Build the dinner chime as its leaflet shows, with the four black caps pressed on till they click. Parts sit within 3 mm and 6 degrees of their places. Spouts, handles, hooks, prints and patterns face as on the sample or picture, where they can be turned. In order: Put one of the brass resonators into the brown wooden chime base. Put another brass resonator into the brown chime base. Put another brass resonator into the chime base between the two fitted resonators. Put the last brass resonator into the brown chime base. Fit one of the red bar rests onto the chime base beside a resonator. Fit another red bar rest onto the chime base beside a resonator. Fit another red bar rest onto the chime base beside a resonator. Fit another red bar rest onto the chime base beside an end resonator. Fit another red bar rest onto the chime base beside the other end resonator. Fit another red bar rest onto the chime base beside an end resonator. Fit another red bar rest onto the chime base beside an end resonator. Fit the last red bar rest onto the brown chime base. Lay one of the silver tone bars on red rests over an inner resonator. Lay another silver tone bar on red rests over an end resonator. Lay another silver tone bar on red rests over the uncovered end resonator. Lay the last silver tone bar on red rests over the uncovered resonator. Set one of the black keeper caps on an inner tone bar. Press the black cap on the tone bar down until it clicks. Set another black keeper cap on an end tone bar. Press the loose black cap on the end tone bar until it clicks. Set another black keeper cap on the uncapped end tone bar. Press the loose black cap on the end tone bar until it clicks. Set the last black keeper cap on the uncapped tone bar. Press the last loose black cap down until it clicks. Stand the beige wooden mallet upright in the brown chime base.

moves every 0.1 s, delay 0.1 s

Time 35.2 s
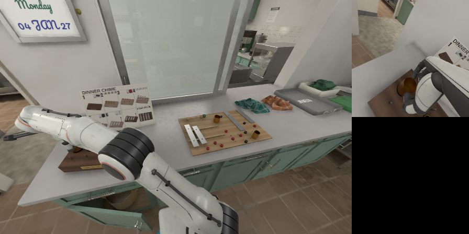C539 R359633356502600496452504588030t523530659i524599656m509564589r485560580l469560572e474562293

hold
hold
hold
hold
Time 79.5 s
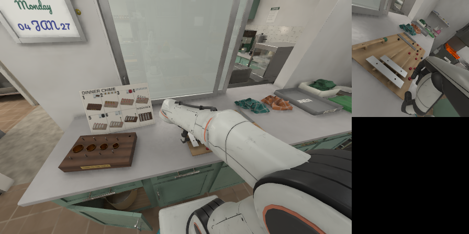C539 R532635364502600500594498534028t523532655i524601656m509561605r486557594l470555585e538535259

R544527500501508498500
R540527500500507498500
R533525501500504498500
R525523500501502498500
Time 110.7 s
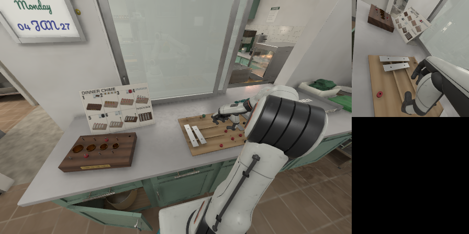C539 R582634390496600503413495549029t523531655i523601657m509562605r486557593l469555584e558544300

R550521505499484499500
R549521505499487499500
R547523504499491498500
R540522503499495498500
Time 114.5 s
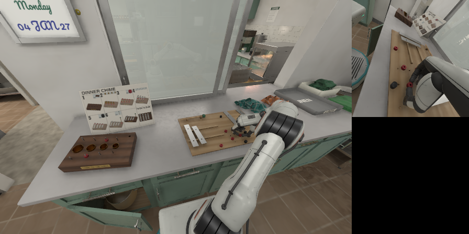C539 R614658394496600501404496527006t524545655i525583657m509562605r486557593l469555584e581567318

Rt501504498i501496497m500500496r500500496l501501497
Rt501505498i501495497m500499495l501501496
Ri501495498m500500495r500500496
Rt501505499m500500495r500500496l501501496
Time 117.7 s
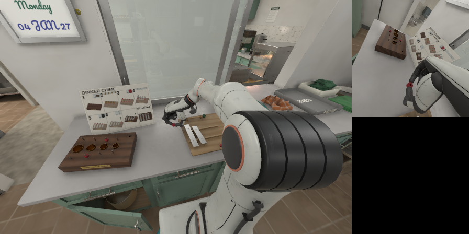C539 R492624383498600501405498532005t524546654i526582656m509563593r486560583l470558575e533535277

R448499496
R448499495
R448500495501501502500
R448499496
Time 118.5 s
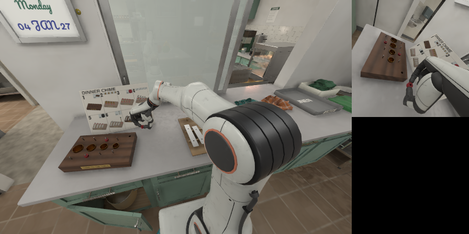C539 R446624378498600501406498534005t524546654i526582656m509563593r486560583l470558575e526536283

R449503495
R449504496501501502500
R448504496
R448505496
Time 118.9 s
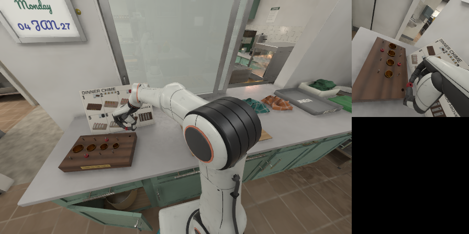C539 R422626376497600501407497535005t524546654i526582656m509563593r486560583l470558575e518538289

R449506496501501501500
R449507496
R449507496
R448508496
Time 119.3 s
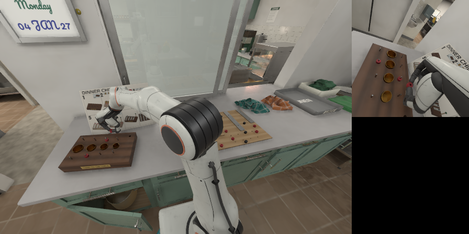C539 R400629374498600501407498536005t524546654i526582656m509563593r486560583l470558575e506543296

R450509496501501502500
R452510496
R461511497
R472512498
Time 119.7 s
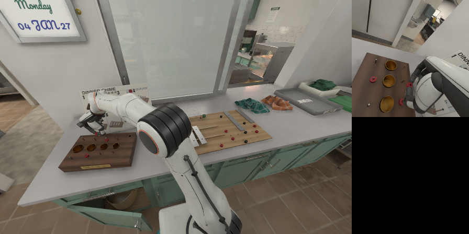C539 R379633372498600501407497537005t524546654i526582656m509563593r486560583l470558575e493551301

R486510500
R495507500
hold
Ri500498499r499500501l500500501
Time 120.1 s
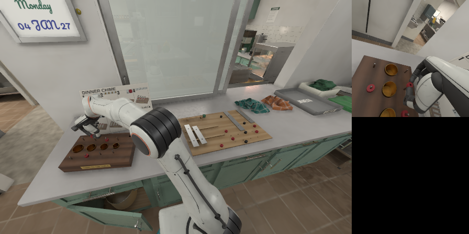C539 R375637372497600502407496537005t524546654i526582656m509563593r486560583l470558575e490554302

hold
hold
Rt500504499i500497499
hold
R503499500
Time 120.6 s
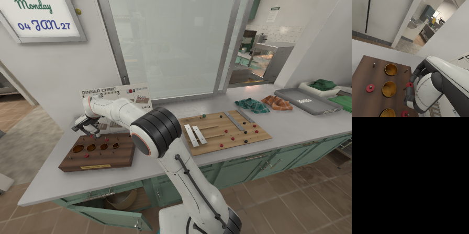C539 R375637372496600502407496537005t524546654i526582656m509563593r485559584l469558576e490553302

R504499500
hold
hold
hold
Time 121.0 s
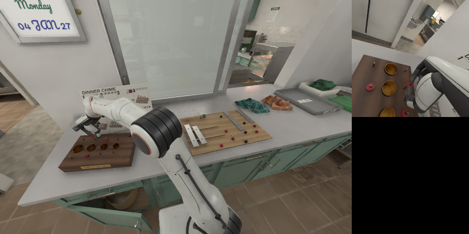C539 R375637372496600502407496537005t524546654i526582657m509563593r485559584l469558576e491553302

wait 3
R501499498500500501500
R502500497501500502500
R502501498501500503500
R502501499
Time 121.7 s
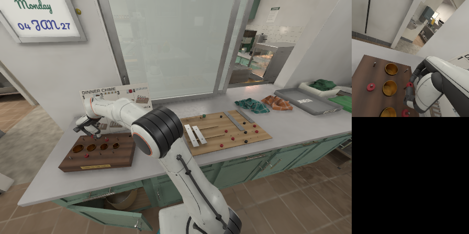C539 R375638372494600503407493537005t524546654i526582657m509563593r485559584l469558576e492552301

R501502500
R500502501
R500503501
R501503500
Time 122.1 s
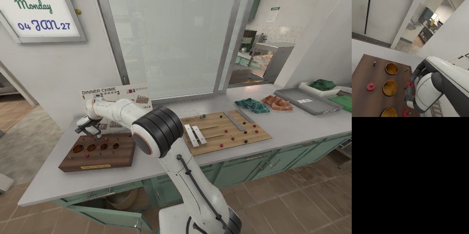C539 R375639372493600503407493537005t524546654i526582657m509563593r485559584l469558576e491553302

R502503499
R502504499
R501504499
R501504499
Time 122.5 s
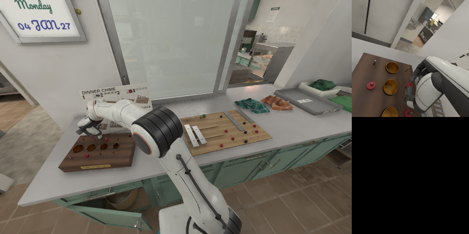C539 R375641372493600503407493537005t524546654i526582657m509563593r485559584l469558576e491553302

R501504499
R502505499
R502504499
R501503499
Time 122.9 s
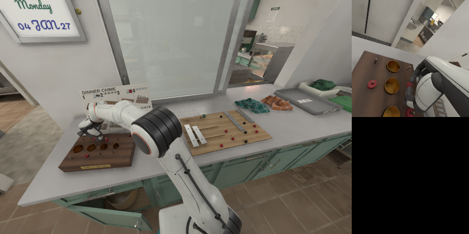C539 R375644372493600503407493537005t524546654i526582657m509563593r485559584l469558576e491553302

R501503499
R501504499
R501503499
hold
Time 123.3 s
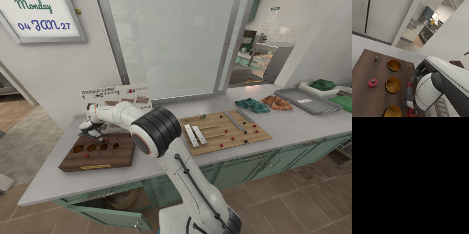C539 R375646372493600503407493537005t524546654i526582657m509563593r485559584l469558576e490554303

hold
Rt501502500
R501498500t500501500i500499500
R501497500t500499500i500501500
R501496499t500499500
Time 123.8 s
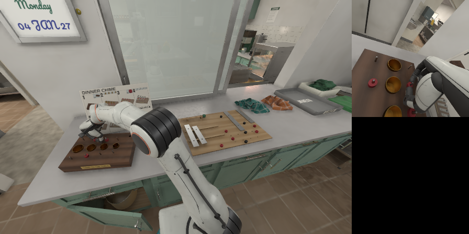C539 R375646372493600503407493537005t525546654i525582657m509563593r485559584l469558576e490554303

R501492499t500498500i500502500
R502486499t500497500i500503500
R507477500t500494500i499507500m500500502r500499502l500499501
R515471501t499490500i498512499m500499506r500499503l500499502
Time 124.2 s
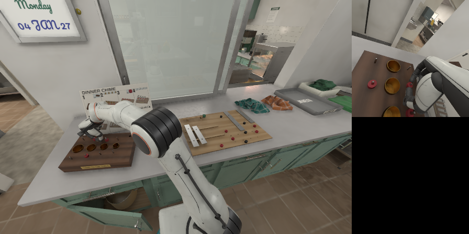C539 R376642372493600503407493537010t524543654i525585657m509563593r485559584l469558576e492552302

R531474503t498488503i498514499m500500508r500501505
R545481504500501500500t499492501m499500508r500501505l501500502
R551489505500502500500t500497499m499500506r500501504l501500502
R553495505500503499500t500500498r500500503l501500502
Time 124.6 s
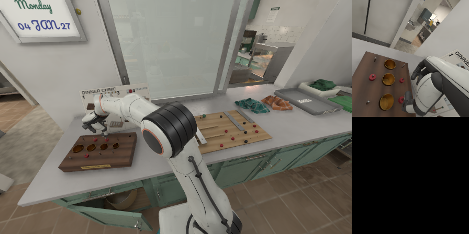C539 R390632374492600504408491538028t523531656i523600656m509562603r486560589l469557579e504544296

R554499505499504498500m500500502r500499502l500500502
R554500505499504499500l500500502
R554500505499503499500r500499501l500500502
R553500505499503498500r500499501l501500502
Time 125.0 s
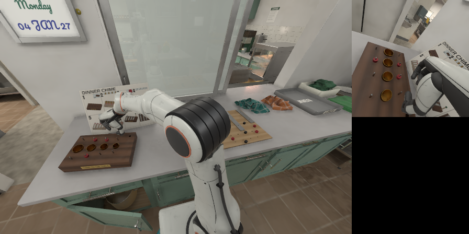C539 R413631377492600504410491543028t523532654i523601656m509562605r486559592l469557581e516539290

R554500505499503498500r500499501l501500502
R553499505499503499500r500499501
R555499505500504499500r500499501l501499501
R555500505500504498500
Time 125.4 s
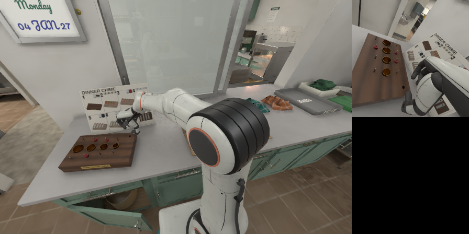C539 R436631379493600504412492547028t523532654i523601656m509562605r486558593l469556584e526536283

R555500505499503498500l501499501
R554500506499503498500l500500501
R553500506499503498500
R555500505499504499500
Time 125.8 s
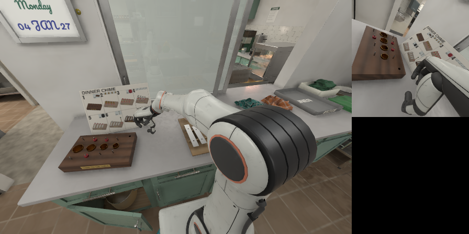C539 R459631382494600504415493552028t523532654i523601656m509562605r486557594l470555585e531535276

R554500505499504499500
R554500505499503498500
R554501506499503498500
R554500506500504498500
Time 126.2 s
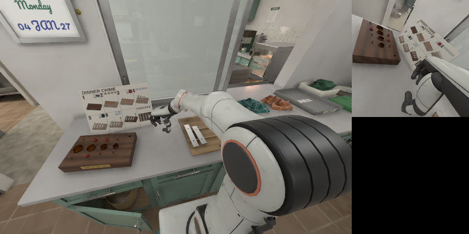C539 R482631384494600504418493556028t523532654i523601656m509562605r486557594l470556585e533534272

R555500506500504499500
R553500505499503499500
R553501506499503498500
R553501506499503498500
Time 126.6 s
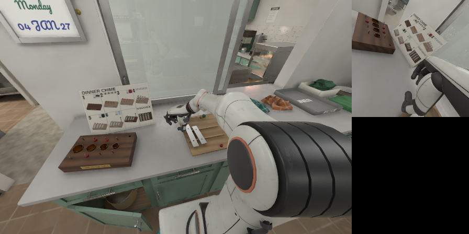C539 R505631387494600504421493561028t523532654i523601656m509562605r486557594l470556585e534534272

R553501506499504498500
R553500506499504499500
R554500505499503499500
R555500506499503498500
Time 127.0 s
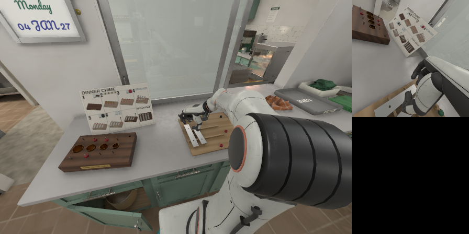C539 R528631389495600504424493565028t523532654i523601656m509562605r486557594l470556585e536535277

R553501506499504499500
R554501505500504499500
R552501505500504499500
R553500506499504498500
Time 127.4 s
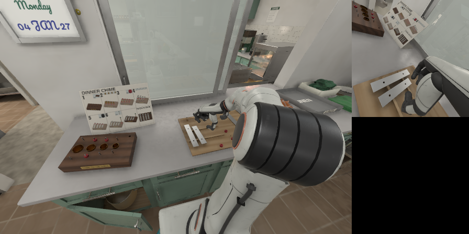C539 R551631392495600504428494569028t523532654i523601656m509562605r486557594l470556585e541536284

R553500506499503498500
R553500505500503499500
R553501505500504499500
R553500505500504499500
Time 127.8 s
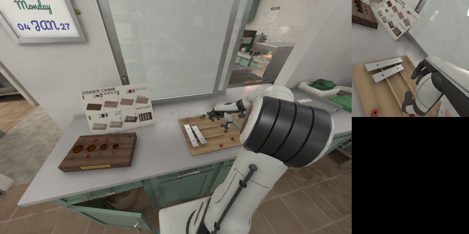C539 R574631395496600504432494573028t523532654i523601656m509562605r486557594l470556585e550539292

R552500505499503499500
R551500505499503499500
R551500505500504498500
R551500505500504498500
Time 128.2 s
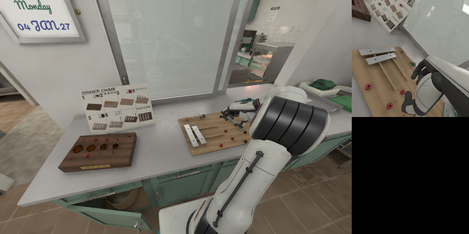C539 R598632397496600503435495576028t523532654i523601656m509562605r486557594l470556585e561545299

R552500505500504499500
R552500505500503499500
R550501505501503499500
R551503505501504499500
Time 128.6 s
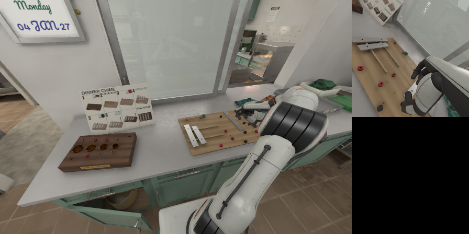C539 R621632400497600503439496579028t523532654i523601656m509562605r486557594l470556585e575554306

R549510505500504499500
R546517505500503498500
R538527504
R529534503
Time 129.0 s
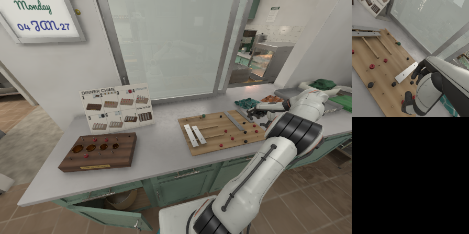C539 R642637402498600503443496582028t523532654i523601656m509562605r486557594l470556585e588569312

R518534502
R506527501
R500516500
R499508499
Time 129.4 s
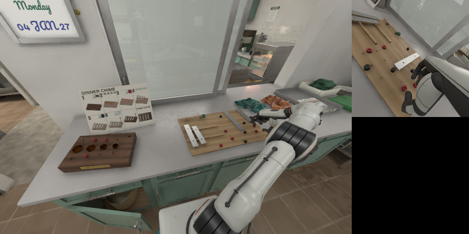C539 R649651403498600503443496582028t523532654i523601656m509562605r486557594l470556585e592576314

hold
R498500500
hold
hold
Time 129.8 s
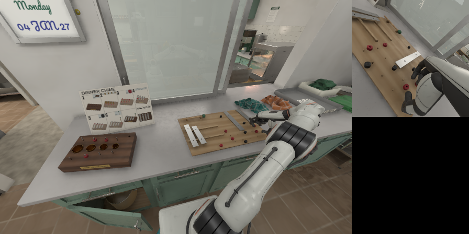C539 R649652403498600503443497582028t523532654i523601656m509562605r486557594l470556585e592575314

hold
hold
R498499499
R497499499
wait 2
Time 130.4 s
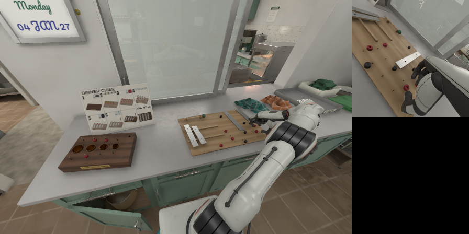C539 R649652403499600503443497582028t523532654i523601656m509562605r486557594l470556585e592575314

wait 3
R499503499500501500500t501508500i500495500
R499508499
R499511499
R500511499500500500500i500495500
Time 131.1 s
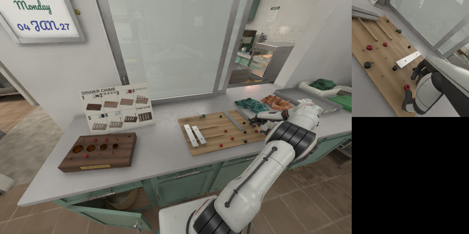C539 R648655403498600503444497583020t524539654i524597656m509562605r486557594l470556585e592575314

R500509499
R499506499t500501500i500495500
Rt500502500i500495500
R499502499
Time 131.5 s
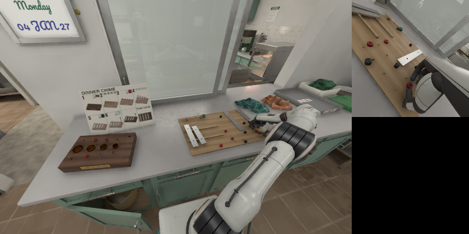C539 R649658403498600503444497583016t524540654i524592656m509562605r486557594l470556585e593576315

Rt501503500i501495500
Ri500495500
Rt500503501
Rt500503501i500496501
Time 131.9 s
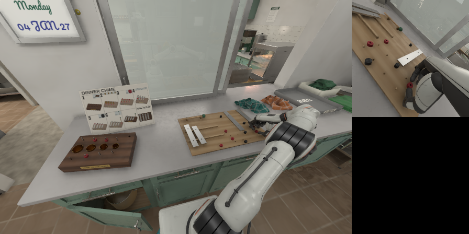C539 R649658403498600503444497583010t524543654i525587656m509562605r486557594l470556585e593576315

Rt500503501i501496501
Rt500504500i501495500
Rt500504500i500495500
Rt500500499i500499499
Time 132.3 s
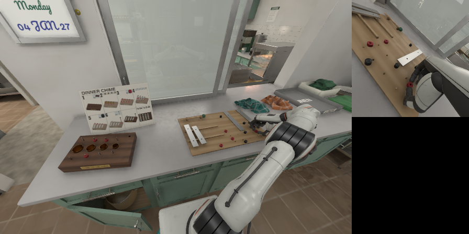C539 R649658403498600503444496583006t524546655i526584657m509562605r486557594l470556585e593576315

Rt500502498i500497498m500500498r500500498l501500498
Rt501505498i501495498m500500495r500500496l501501496
Ri501495498r500500496
R499501499m500500495r500500496l501501496
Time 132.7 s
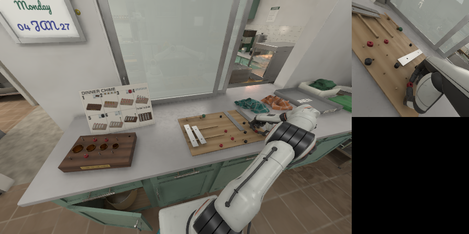C539 R649658403498600503444497583005t524546654i526583656m509562602r486557591l470556582e593576315

R499498499i500496499m500500496r500500496l501501497
R499495499t501504499i500497499m500500496r500501496l501501497
R498490499t501503500m500500496r500501496l500501497
R495486498t500501500i500498500m500500496r500501497l500500497
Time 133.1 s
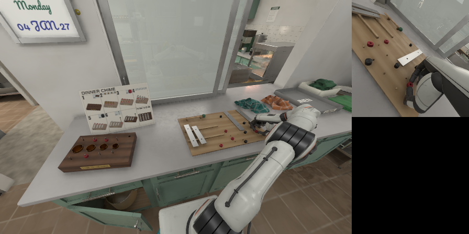C539 R649657403498600503444497583005t524546654i526583656m509562596r486557586l470558578e592575314

R484483496m500501498r500502498
R471481494m500500501r500501500l500499500
R461478491500499500500t501502499l500500501
R455475489500498500500
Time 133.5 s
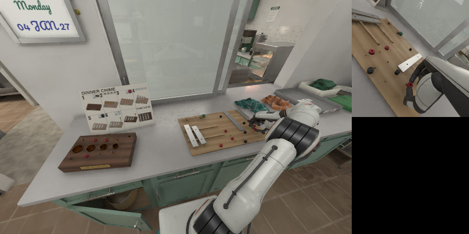C539 R640650401499600503444496583006t524546655i525583657m509562595r486559584l470557576e584563310

R453475489499497501500
R451476489499496501500t500504499i500497498m500500501r499500501l501500501
R453478489499495501500i501496498
R453477489499495501500m500501500r500501500l501500500
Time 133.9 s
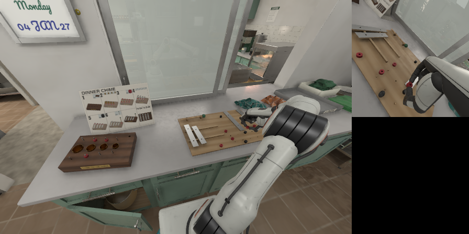C539 R619640396499600503440497580005t524546654i525583657m509562596r486559585l470557577e570550303

R451478489500495501500m500501499r500501499
R450480489500496501500l500500499
R450483489499496501500m500500499r500500499
R450485489499496501500
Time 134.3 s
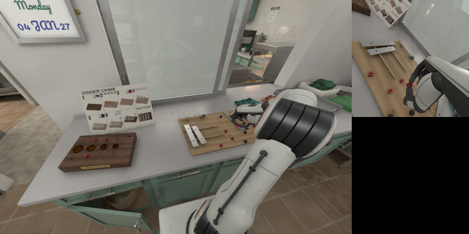C539 R598631392499600504435497576005t524546654i526583657m509563595r486559585l469557577e556541293

R449487489499495502500
R448489488499495502500
R448493488499496501500
R447495488500496501500
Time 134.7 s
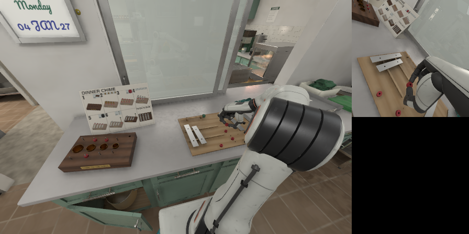C539 R576627387498600503430497571005t524546654i526583657m509563594r486559584l469557577e544536283

R448496489500496501500
R449498489500496501500
R447499488499495501500
R448499488500495501500
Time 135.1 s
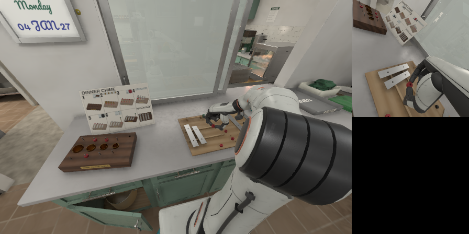C539 R553626382499600503426497567005t524546654i526583657m509563594r486559584l469557577e536534273

R448499488500496502500
R449499488500496502500
R448499489500496501500
R448499489500496501500
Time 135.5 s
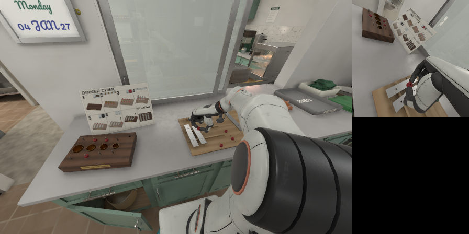C539 R530626376498600502422497562005t524546654i526583657m509563594r486559584l469557577e532534263

R449499489500496501500
R449499489500496501500
R448499489500495502500
R449499488500495502500
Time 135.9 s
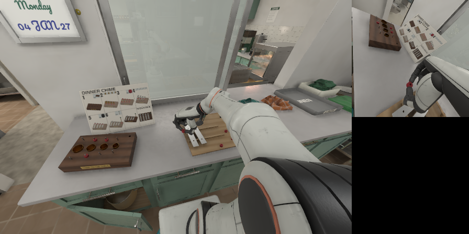C539 R507626371499600502418498557005t524546654i526583657m509563594r486559584l469557577e533535256

R449499489501496502500
R448500489501496502500
R448501488500496501500
R449502489500496501500
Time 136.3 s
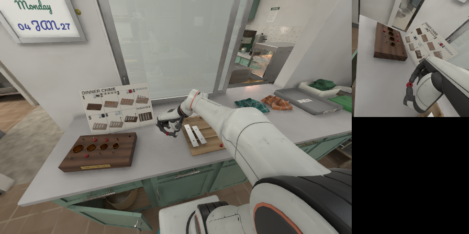C539 R484626366498600502414498551005t524546654i526583657m509563594r486559584l469557577e537535256

R448502489501496502500
R450503489501496502500
R449504489500496502500
R448505490500496502500
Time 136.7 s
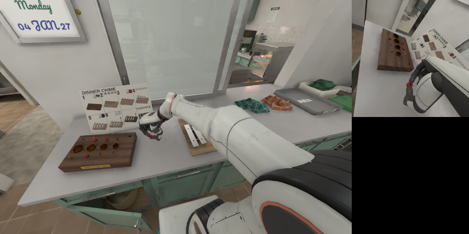C539 R462628361498600502411498546005t524546654i526583657m509563594r486559584l469557577e538535262

R448506489500496502500
R449506489501496502500
R449507489501496502500
R449507490500496502500
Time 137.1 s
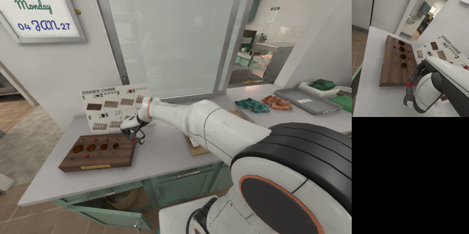C539 R439630356498600502409497540005t524546654i526583657m509563594r486559584l469557577e532534271

R449508490500497502500
R452510490
R462511492
R471512494
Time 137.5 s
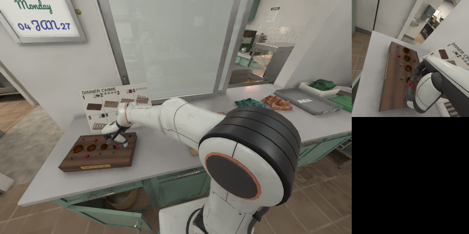C539 R418635351498600502407498537005t524546654i526583657m509563594r486559584l469557577e523535279

R484510497t502503499r500500499l501500499
R494506499
R500502500
Ri500497499l500500501
